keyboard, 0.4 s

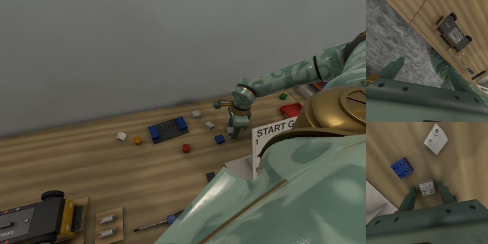R 210 580 440, 0 100 -1, -2 1 100, 54. L -488 172 -119, 0 100 0, 71 0 71, 110. Base. Head -45 50. Camera 599, 0 77 64, 100 0 0

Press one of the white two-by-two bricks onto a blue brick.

R> f1 x54
